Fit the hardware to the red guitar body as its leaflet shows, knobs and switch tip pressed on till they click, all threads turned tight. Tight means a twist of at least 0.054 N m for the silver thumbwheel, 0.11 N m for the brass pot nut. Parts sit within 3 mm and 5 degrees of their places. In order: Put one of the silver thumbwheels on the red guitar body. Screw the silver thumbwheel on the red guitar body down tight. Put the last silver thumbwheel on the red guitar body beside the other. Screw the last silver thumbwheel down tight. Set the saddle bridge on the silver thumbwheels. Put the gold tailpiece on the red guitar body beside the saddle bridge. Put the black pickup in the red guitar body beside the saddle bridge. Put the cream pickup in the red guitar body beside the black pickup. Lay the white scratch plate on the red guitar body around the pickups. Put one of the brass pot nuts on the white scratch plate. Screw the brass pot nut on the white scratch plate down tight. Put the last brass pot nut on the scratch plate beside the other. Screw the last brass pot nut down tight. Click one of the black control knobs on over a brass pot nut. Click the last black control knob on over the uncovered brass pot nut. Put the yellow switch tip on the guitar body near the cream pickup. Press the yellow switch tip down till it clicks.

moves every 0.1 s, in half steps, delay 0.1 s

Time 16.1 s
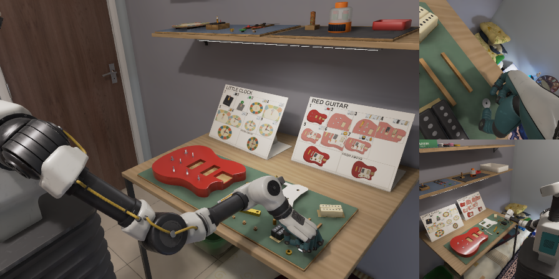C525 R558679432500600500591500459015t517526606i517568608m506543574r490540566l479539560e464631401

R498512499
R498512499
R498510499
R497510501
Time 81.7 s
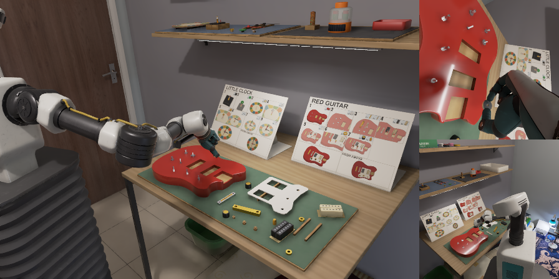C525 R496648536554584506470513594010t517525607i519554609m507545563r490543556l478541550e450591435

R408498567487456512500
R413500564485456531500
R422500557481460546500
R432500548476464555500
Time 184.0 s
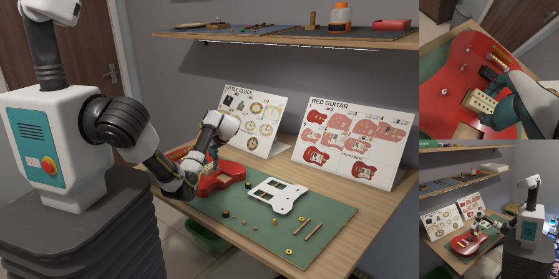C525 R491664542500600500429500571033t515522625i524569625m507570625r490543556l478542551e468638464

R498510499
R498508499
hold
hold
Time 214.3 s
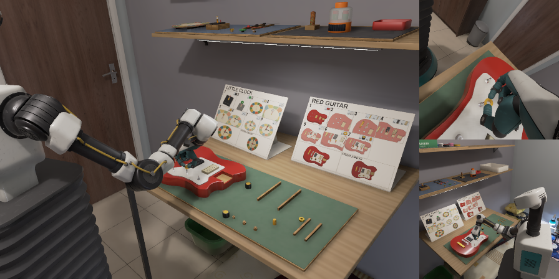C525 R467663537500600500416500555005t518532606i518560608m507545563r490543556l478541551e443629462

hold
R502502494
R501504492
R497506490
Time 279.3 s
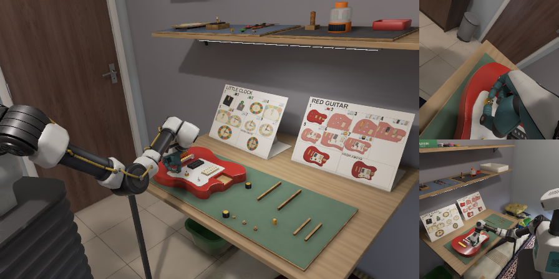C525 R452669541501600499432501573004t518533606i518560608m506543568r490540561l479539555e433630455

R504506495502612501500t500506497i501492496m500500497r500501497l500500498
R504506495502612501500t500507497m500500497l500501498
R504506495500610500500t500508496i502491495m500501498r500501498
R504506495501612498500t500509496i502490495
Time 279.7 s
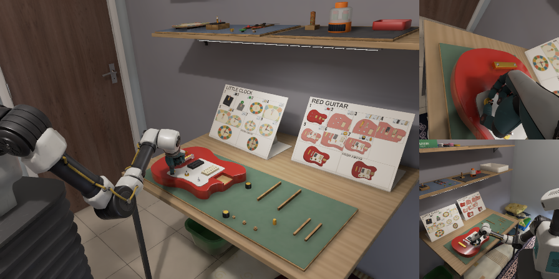C525 R452669541500600499506501600004t518533606i518560608m506543565r490541558l478540552e422641445

R504506495501614498500m500501499r500501499l500501499
R502506494501616498500m500501499r500501499
R501506496500616500500
R501506496500618500500
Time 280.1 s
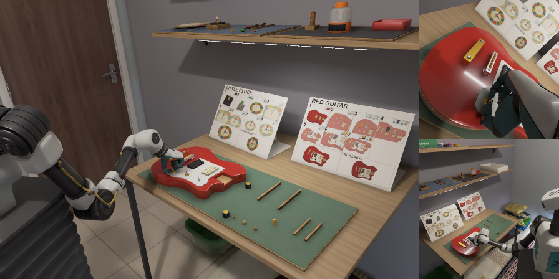C525 R452669541500600500577500564005t519533606i519560608m506545563r490542556l478542551e404643452

R501506496498618499500
R501506496498618499500
R501506496499610497500t500507497i501492496
R504506495499570497500t500502499i500497499
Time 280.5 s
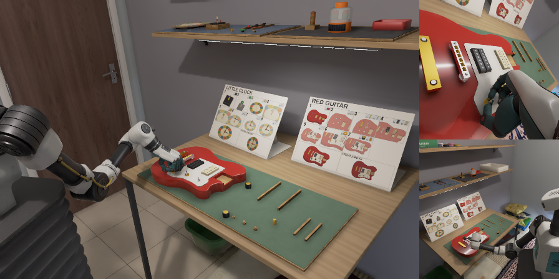C525 R452669540500600500599500484005t518533606i518560608m506545563r490542556l478542551e399635468

Rt501499500i500501500
Rt501496500i500503500
Ri500504500
R502504494
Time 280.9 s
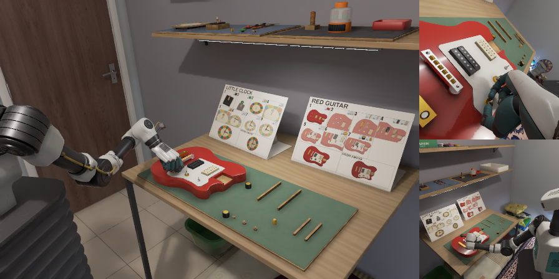C525 R452669541501600500589499455007t518532606i518561608m506545563r490542556l478542551e401629475

hold
hold
R499502496500494500500
R501502496501454503500m500499504r500498502l500499501
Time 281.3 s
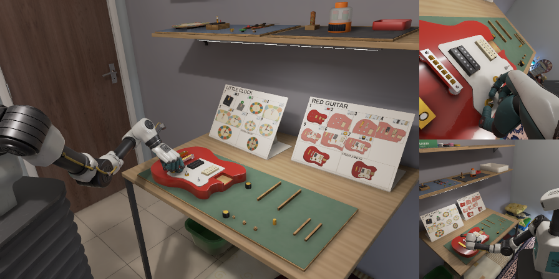C525 R452670540501600500589499455011t518529606i518564608m506545563r490542556l478542551e401629475

R503502497501410503500m500498507r500498506l501498505
R504502495500388500500m500498507l500499504
R504502495500384500500t499500501m500500506l501498506
R503502497500386500500m500500505r500500502
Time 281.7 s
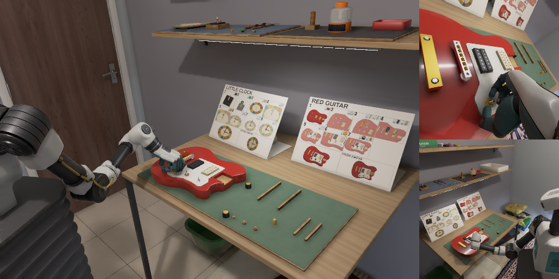C525 R452670541500600500600500509010t518529606i518564608m506543569r490540561l478540555e399638463

R505502498500386500500r500500502
R505502498502386501500m500500502r500500502l500500502
R504502499502388501500r500500502
R503502499501390503500r500500502
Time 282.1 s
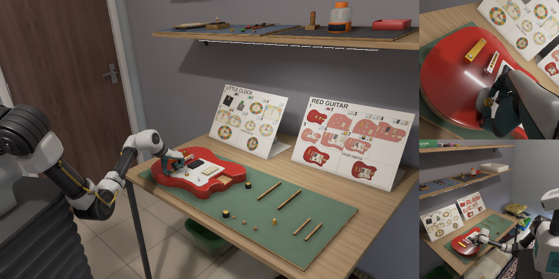C525 R452670541501600499560500580010t517529607i518564608m506543574r490540564l479539558e408644449

R503502497499388502500r500500502
R503502497501388503500
R503502499501388503500
R501500498499392502500t500505500i500495500
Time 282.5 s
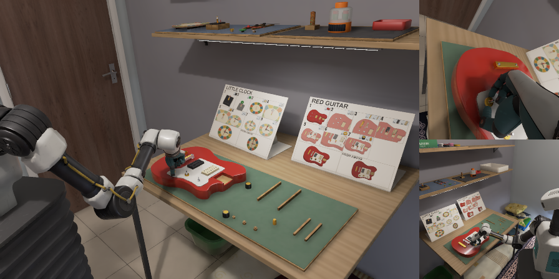C525 R452670541501600499483501599010t517529607i518564608m506543574r490540566l478539559e426639445

R501500498499396502500
R501500496499400504500i500495500
R499498496501430504500t500499499i500499499
R499498496501468503500t500503498i501495497m500500499r500500499l500500499
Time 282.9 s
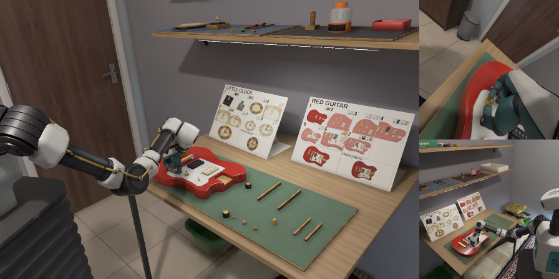C525 R452670541501600499420501560006t517532607i518562609m506543574r490540566l478539559e433627460

Rt501507496i502492495m500500497r500500497l501500497
Rt501509495i502491495
Rt501508496m500500497r500500497
R502502494500530500500t501509496i502489495m500500497r500500497l501501498
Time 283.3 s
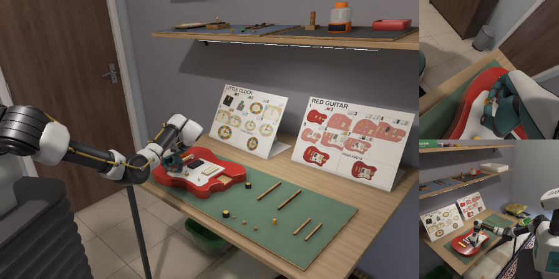C525 R452669541500600500412500548004t517533606i518561608m507543571r490540564l479539557e434623464

R505502493501568498500m500500497l501500498
R505502493501594498500m500500497r500500497l500500498
R505504493500606500500m500500497r500500497l500500498
R503504492502612501500
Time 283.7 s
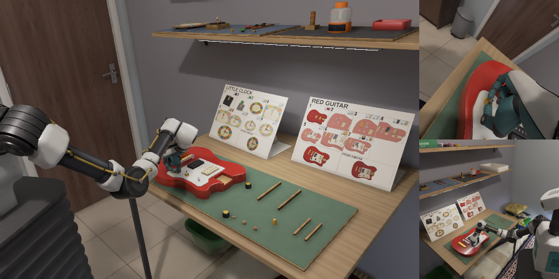C525 R452669541501600499438501578004t517533606i519560608m507543568r491540561l479539555e433632453

R503504492502612501500m500500497r500501497l500501498
R502504494502612501500
R502504494501612498500
R502504494501612498500m500501498r499501499l500501499
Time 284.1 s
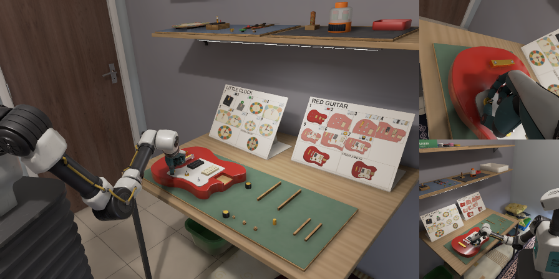C525 R453669541500600500513500599004t518533606i519560608m507543565r491541557l479540552e420642444

R502504494500614500500
R502504494500616500500
R501504496501616498500m500501500r500502499l500501499
R501504496501616498500
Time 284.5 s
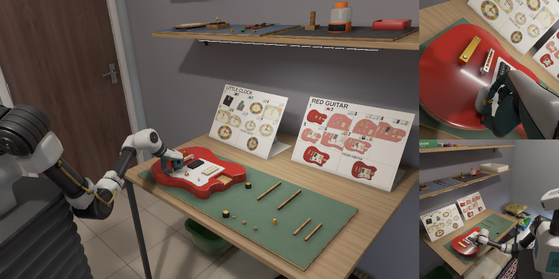C525 R452669540500600500582501557004t518533606i519560608m507544563r490542557l478541552e403643453

R501504496501616498500
R501504498500618500500
R503504497498596499500t500505498i500494497
R503502497499552497500t500501500i500499500
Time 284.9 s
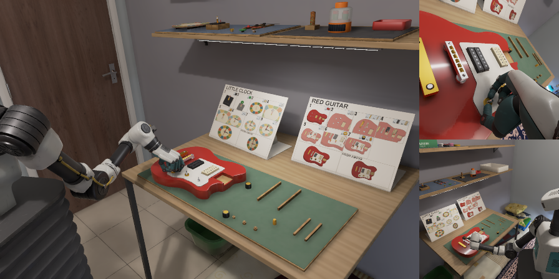C525 R452669540500600501597500477005t518533606i519560608m507545563r490543556l478542551e399634469

Rt501498500i500502500
R504504495500504500500t501495501i500504500
hold
Rt500497500i500503500
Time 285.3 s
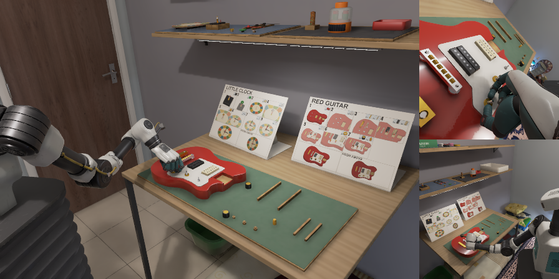C525 R452669540501600500589499455008t517531606i519561608m507545563r490543556l478542551e400629474

Rt500499499
hold
Rt500501500i499501500m500499504r500499502l500499501
Rm500498507r500498506l501498505
R501502496501478503500i499501499m500498508r500499504l500498504
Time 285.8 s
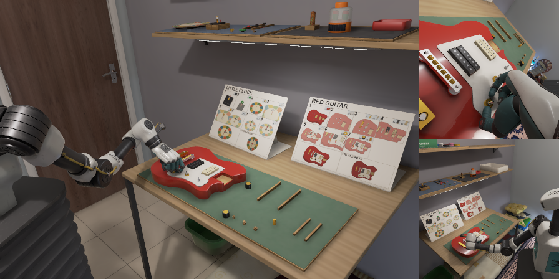C525 R452670540501600500589499455012t518528606i519564608m507545564r490543556l478542551e401629474

R503502497501434503500m500500506r500497504l501498504
R504502495500398500500m500500504r500498504l500499504
R502502494500386500500m500500503l501499504
R504502495500384500500l500500503
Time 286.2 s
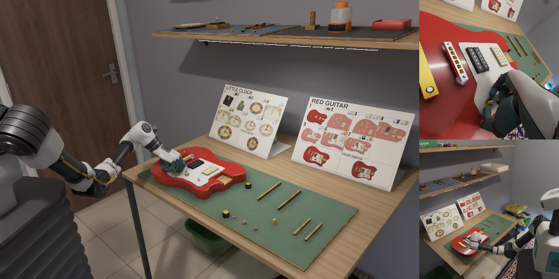C525 R452670540500600500600500495011t518529607i518565608m507543572r490540562l479539556e399637465

R505502498500384500500r500500502
R504504499500386500500
R504502499500388500500r500501501
R503502497502388501500r500501501
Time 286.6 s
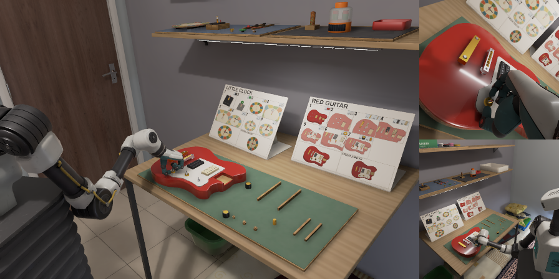C525 R452670541501600499570500572011t518529606i518565608m507543574r490539565l478539559e405644450

R503502497501388503500
R503504497499390502500
R503502497499390502500
R503500499501390503500t500501500i500499500
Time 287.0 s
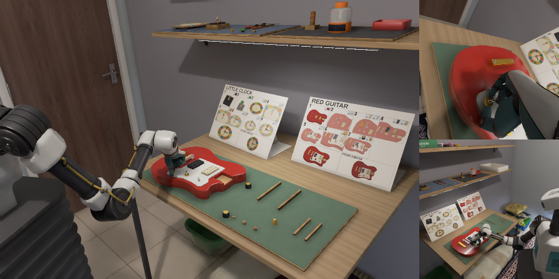C525 R452670541502600499495501600011t518529606i518565608m507543574r490540566l478539559e423640444

R503500499501392503500t500505500i500495500
R501500496499396502500
R499498496499408502500i501495500
R499498496499448502500i500501500
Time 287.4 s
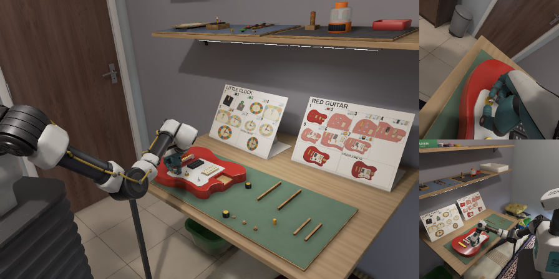C525 R452670541502600500426501567006t518532607i518563608m507543574r490540566l478539559e433629457

R499500496t500500499i501497499
Rt500501498i500497498m500501498r500500498l501500498
Rt500502498i500495498m500500497r500500497
R502504494500512500500t500503499i500495498m500500497l501500497
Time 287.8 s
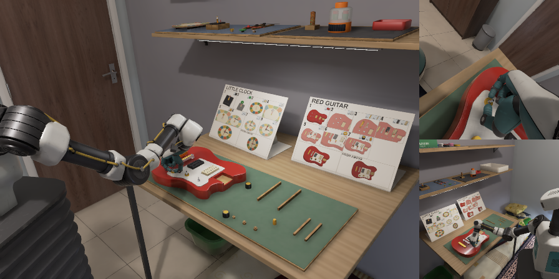C525 R452669541501600500412501548005t518533606i518561608m507543574r490540566l478539559e434624463

R504504495500550500500i501495498m500500497r500500497
R504506495501586503500t501504499i501494498m500500497r500500497l500500498
R504506495501604503500t500505498i501493497m500500497l500500498
R504506495502610501500t501506498m500500497r500500497l500501498
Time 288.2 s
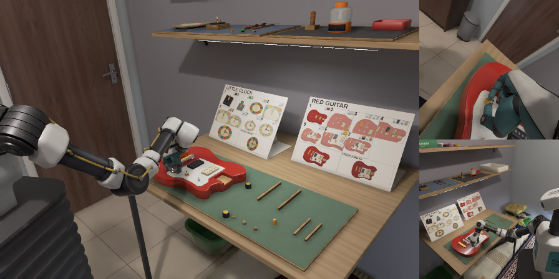C525 R452669541501600500432501573005t517533606i518561608m507544570r490540562l479539556e433630454

R504506495500612500500i502492496m500500497l501501498
R504506495500612500500t501507497m500500497r500501497l500501498
R504506495500612500500i502491496l500501498
R502506494503612499500t500508496i501490495m500501498
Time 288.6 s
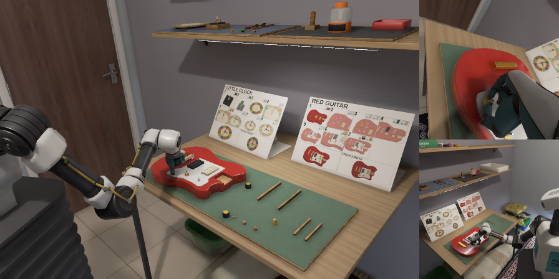C525 R452669541500600499505501600004t518533606i519561608m507543566r491540559l479540553e422641444

R502506494501612498500t500509496r499501499l500501499
R502506494500616500500m500501498r499501499l500501499
R502506494498616499500
R502506494498618499500
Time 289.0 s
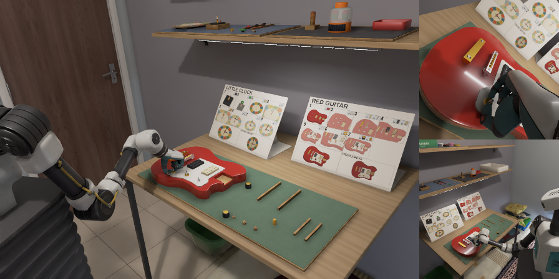C525 R452669540499600500577500564005t518533606i518560608m507544564r490541557l478541552e404644451

R501506496498618499500r500501499
R501506496500618500500
R502506494500610500500t500507497i502492496
R502504494498572499500t500502499i500497499
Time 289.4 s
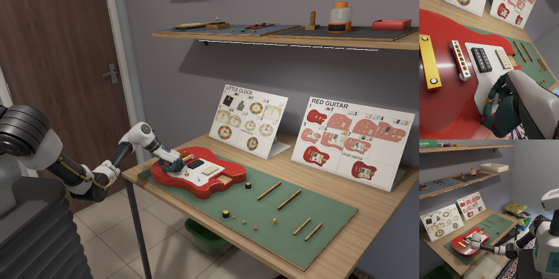C525 R452669540499600501599501485005t518533606i518560608m507545563r490542556l478542551e399635467

Rt500499500i500501500r500499501
Rt500496500i499503500
Ri500504500
hold
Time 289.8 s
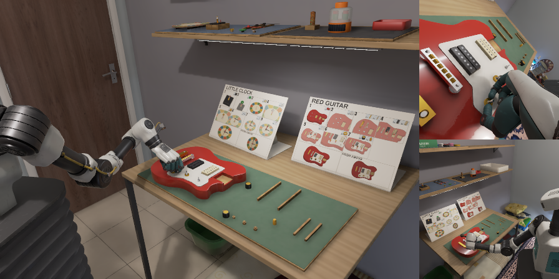C525 R452670540500600500589500455006t518532606i518561608m507545563r490542557l478542551e401629474

R501502496
hold
R501502496500494500500
R501502496502454501500m500499504r500500502l500499501
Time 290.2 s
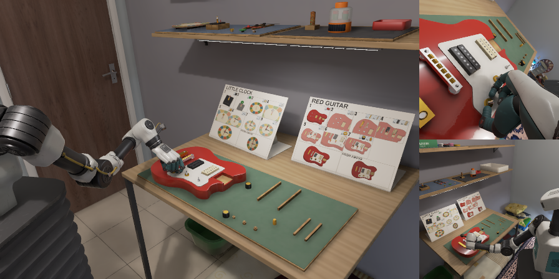C525 R452670540500600500589500455011t518529606i518564608m507545563r490541557l478542551e401629474

R501502496502410501500m500499506r500500504l500500503
R502502494500388500500m500500506r500499503l500499504
R504502495501386498500m500500506r500498504
R505504498500384500500m500500505r500498504l501497504
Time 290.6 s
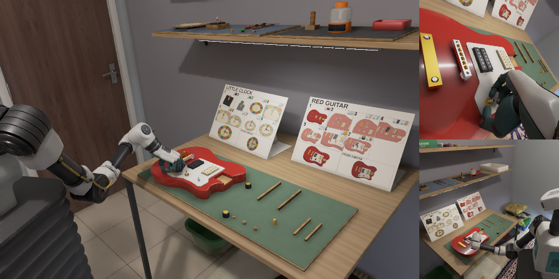C525 R452670540499600500600501508010t518529606i518564608m507544568r490541560l478541554e399639462

R505504498502386501500m500500504l501498503
R505502498502386501500r500500502l501499503
R503502497502388501500m500500501r500501501
R504502499502388501500r500501501l500500502
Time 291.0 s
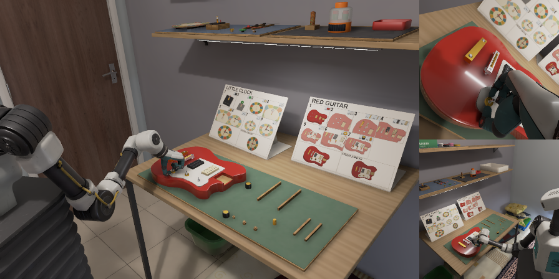C525 R452670540500600499560500580010t518529606i518564608m507544573r490539564l479539558e408644448

R503502499501390503500r500501501
R503502499501390503500
R503502497499390502500r500500501
R503502497499390502500t499505501i500495500
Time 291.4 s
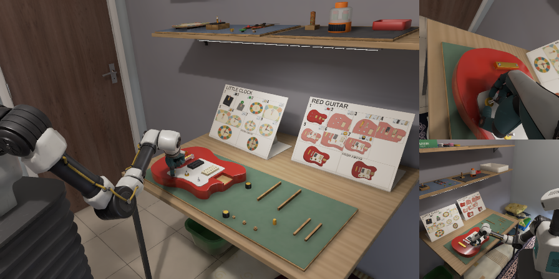C525 R452670541501600500483500599010t518529606i518564608m507544574r490540565l479539560e426639445

R501500496501392503500
R499500496501400503500i500495500
R499500496501432503500t500499499i500499499
R499500496499470502500t501502498i501495497m500500499r500500499l500500499
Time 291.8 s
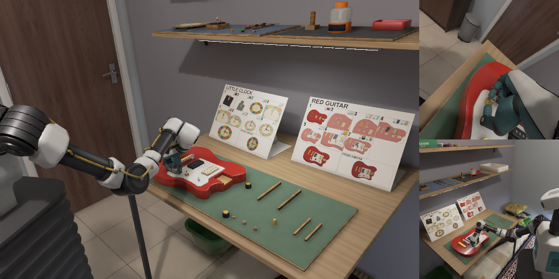C525 R452670541501600500419500559005t517532607i518562609m507544574r490540566l479539560e434627460

R500502494500494500500t501506496i501492496m500500497r500500497l501500497
Rt501509496i502491496
R502502494m500500497r500500497
R502502494500504500500t501510496i502490495m500500497r500500497l501501497
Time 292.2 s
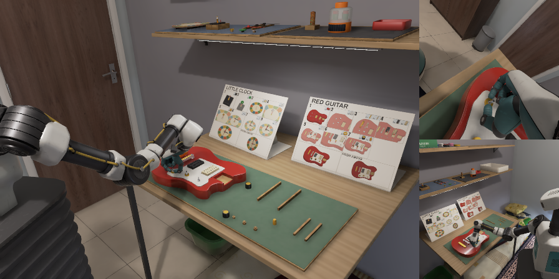C525 R452670541500600501412500547005t517532606i518560608m507544571r490540564l479539558e434624463

R504504495498536499500i502489495m500500497
R506504496498576499500m500500497r500500497
R506504494500598500500m500500497r500500497l500500498
R505504493502608501500
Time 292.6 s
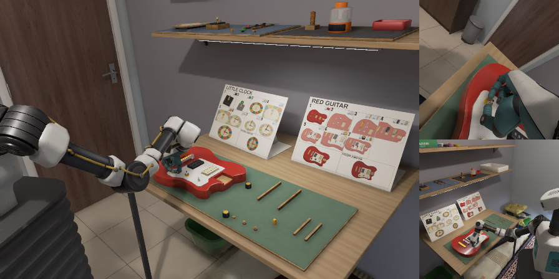C525 R452670541501600499427501569004t518533606i519560608m507544568r490540561l479540555e433629457

R505506493500612500500t501510495i501489494m500500497r500501497l500500498
R505506493500614500500
R505506493501614498500
R505506493501614498500m500501498r499501499l500501499
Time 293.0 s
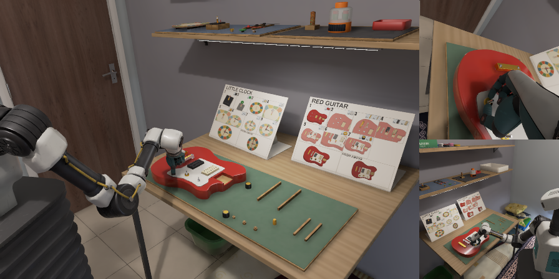C525 R452670541500600499497501600004t518533606i518560608m507544564r491540557l479540552e424640445

R504504495501614498500
R504506495500614500500
R502506494500616500500r500502499l500501499
R502504494501618498500
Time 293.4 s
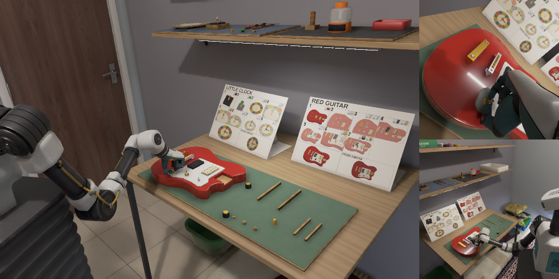C525 R452670541499600499571501570005t519533606i518560608m507545563r490541557l479541552e406644450

R502504494499618497500
R501504496499616497500
R501504496501616498500t500509496
R504504495501588498500t500504498i501495497
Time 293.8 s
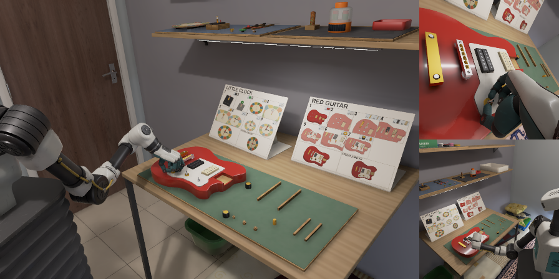C525 R452670540500600500600500493005t518533606i518560608m507545562r490543556l478542551e399636466

R504504495500542500500t501500500i500501500
R504504495500512500500t501497500i500502500
Rt501495502i500504500
Rt500496501
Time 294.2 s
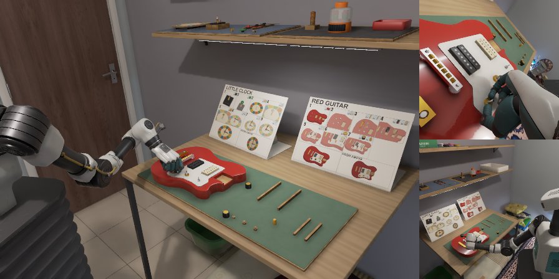C525 R452670540500600500589500455006t518532606i518561608m507545562r490543556l478542551e401629474

Rt500498500
Rt500499499
hold
Rt500501500i500501500m500499503r500499502l500499501
Rt499501500m500499507r500497503l501497503
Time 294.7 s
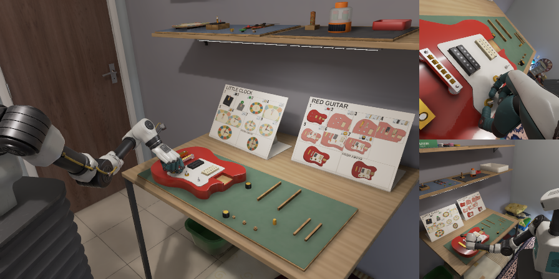C525 R452670540501600500589499454012t519528606i518564608m507545562r490543556l478542551e401629474

R501502496499470502500m500498507r500498506l501498505
R503502497499424502500m500499507r500499504
R504502495500394500500m499500505
R504502495502388501500r500500502l500500502
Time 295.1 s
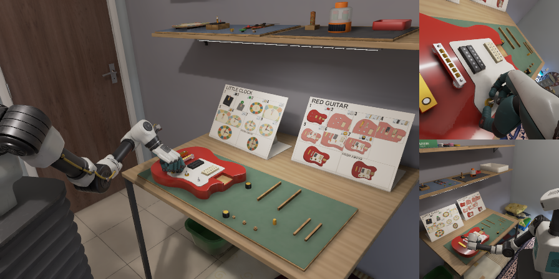C525 R452670541500600499598500479010t518529606i518565608m507543570r490540561l479539555e399634469

R503502497502386501500r500500502
R505502498500384500500m500500501r500500502l500500502
R505504498500386500500r500500502
R505502498502388501500r500500502l500500502
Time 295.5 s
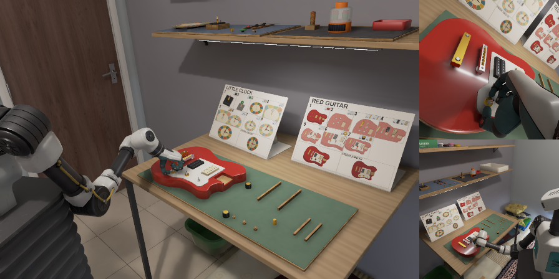C525 R452670540500600499581500559011t518529606i518565608m506543573r490541563l478539557e403643453

R503502497501388503500r500500502
R503502497501388503500
R503502499501390503500
R503502499501390503500
